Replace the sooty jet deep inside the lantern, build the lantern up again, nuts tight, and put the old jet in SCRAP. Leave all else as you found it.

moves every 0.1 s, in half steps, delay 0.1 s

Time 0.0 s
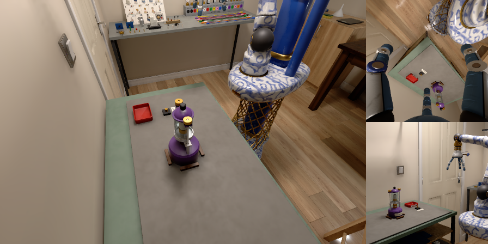C545 R524546475500600500559500419142t500418647i571541647m429541647e596504509

hold
R495504491500518500500t500505500i496498500m504498500
R487510480500548500500
R481514469500572500500t500504500i496498500m504498500
R476516465500586500500t500503500i497498500m503498500
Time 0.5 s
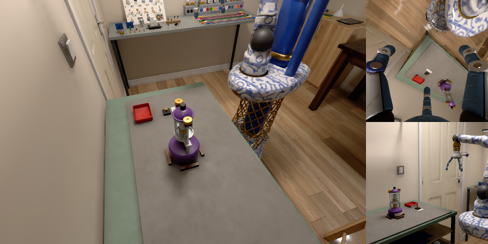C545 R522548471501600501532500405137t500423647i566539647m434539647e596502502

R475518463498592501500t500503500i497498500m503498500
R475520463498592501500t500503500i497498500m503498500
R475520463500592500500t500503500i497498500m503498500
R474520462500592500500t500503500i497498500m503498500
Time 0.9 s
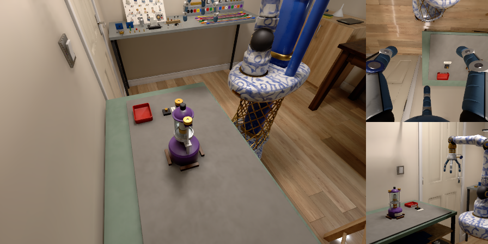C545 R517553463501600500465500406128t500427647i562536647m438536647e594500489

R474520462500592500500t500503500i497498500m503498500
R475518463499594503500t500503500i497498500m503498500
R475518463499594503500t500503500i497498500m503498500
R475518463498592501500t500503500i497498500m503498500
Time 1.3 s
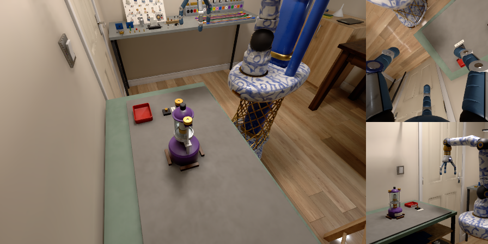C545 R512557455500600501413500451120t500431647i559534647m441534647e590500479

R478516469498580501500t500503500i497498500m503498500
R483512477498560501500t500503500i497498500m503498500
R491506487498536501500t500503500i497498500m503498500
Rt500503500i497498500m503498500
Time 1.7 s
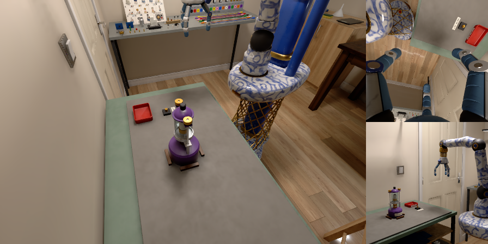C545 R508560450500600500400500494112t500435647i555531647m445531647e587500472

R499502498500504500500t500503500i497498500m503498500
Rt500503500i496498500m504498500
R500500500t500503500
Rt500503500i496498500m504498500
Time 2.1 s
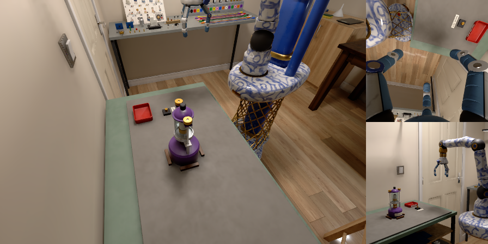C545 R508560450500600500400500496103t500439647i551529647m449529647e586500472

Rt500503500i496498500m504498500
Rt500503500i496498500m504498500
Rt500503500i496498500m504498500
Rt500504500i496498500m504498500 B500501500
Ri496498500m504498500 B502507499
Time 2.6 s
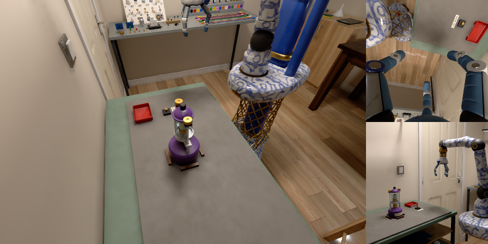C545 R508560450500600500400500496093t500443647i546527647m454527647e586500472

Rt500504500i496498500m504498500 B506518496
Rt500503500i496498500m504498500 B510530494
Rt500503500i496498500m504498500 B513540492
Rt500504500i496497500m504498500 B516548491
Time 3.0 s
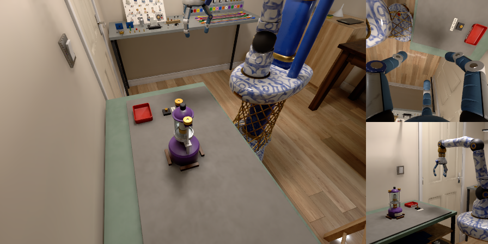C545 R510560442500600500400500497084t500447647i542524647m458524647e590500461

Rt500504500i496497500m504497500 B518555489
Rt500505500i496497500m504497500 B520559488
Rt500505500i495498500m505497500 B520561488
Rt500505500i495498500m505497500 B520560489
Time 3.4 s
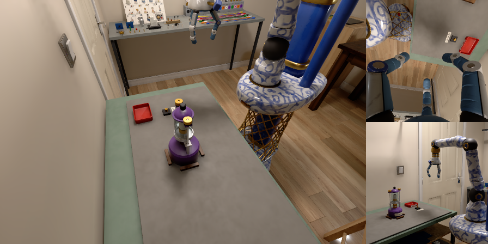C545 R516560421500600500400500501073t500452647i538521647m462521647e596500437

Rt500505500i495497500m505497500 B519557489
Rt500505500i495497500m505497500 B518552490
Rt500505500i495497500m505497500 B515545491
Rt500506500i495497500m505497500 B512536493
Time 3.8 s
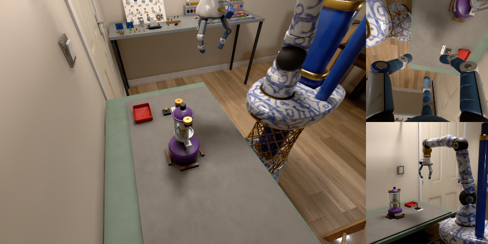C545 R521560400500600500400500504060t500459647i532518647m468518647e602500415

Rt500506500i495497500m505497500 B508526495
Rt500506500i495497500m505497500 B504515497
Rt500506500i495497500m505497500
Rt500506500i495497500m505497500
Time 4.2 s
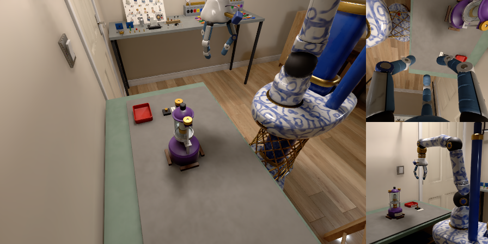C545 R523560392500600500400500505046t500466647i526515647m474515647e603500407

Rt500506500i495497500m505497500
Rt500506500i495497500m505497500
Rt500506500i495497500m505497500
Rt500506500i495497500m505497500
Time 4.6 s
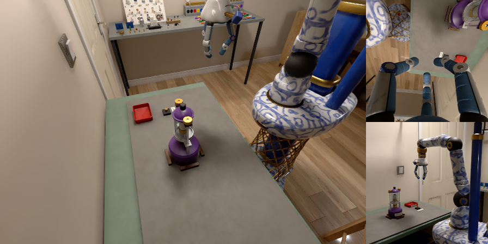C545 R523560392500600500400500505032t500474647i520512647m480511647e603500408

Rt500506500i495497500m506497500
Rt500506500i495497500m506497500
Rt500506499i495497499m506497499
Rt500506499i494497499m506497499
